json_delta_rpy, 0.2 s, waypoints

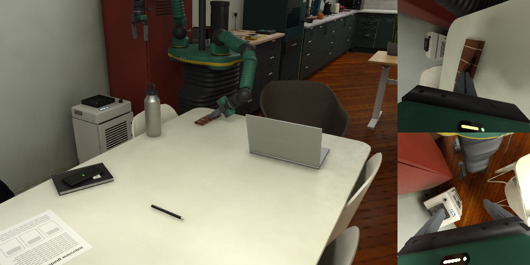R 403 -200 398, 0 0 -100, 0 100 0, 110. L 401 443 24, 15 -76 -63, -12 61 -78, 2. Base. Camera 1806 1739 739, -65 -65 -39, -71 71 0

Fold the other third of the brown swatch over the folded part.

{"right": {"position": {"x": -0.1, "y": -0.2, "z": 0.0}}, "left": {"position": {"x": 0.2, "y": -1.8, "z": 2.3}, "rotation": {"roll": 0.0, "pitch": 0.0, "yaw": -0.1}, "grip": 0.12}, "base": {"forward": -0.2, "left": -0.7, "turn_left": 0.0}}
